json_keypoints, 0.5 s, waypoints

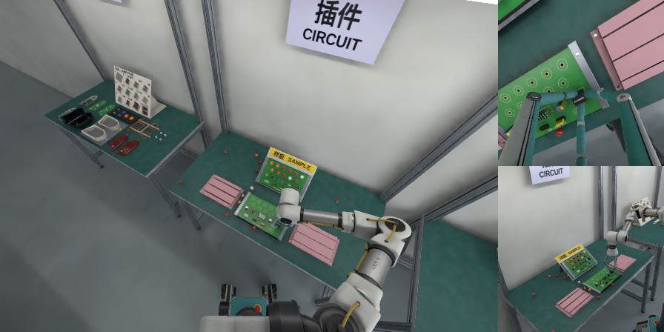R 459 -166 806, -2 3 -100, -100 -2 2, 16, tips 0 -14 198, 11 7 198, -14 8 198. Base. Camera 75 -8 1880, 58 1 -81, 0 -100 0
{"arm": {"points": [462.1, -170.0, 926.2, 477.5, -166.1, 805.9, 441.5, -166.7, 806.6], "thumb": [0.0, -14.5, 198.0], "index": [10.5, 6.9, 197.9], "middle": [-14.0, 8.0, 198.4]}, "base": [0.0, 0.0, 0.000]}

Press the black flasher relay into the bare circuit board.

{"arm": {"points": [462.4, -169.9, 918.2, 477.2, -166.1, 797.8, 441.7, -166.7, 798.7], "thumb": [-1.0, 7.6, 190.0], "index": [-12.6, -7.0, 187.7], "middle": [15.0, -13.9, 182.4]}, "base": [0.0, 0.3, 0.000]}
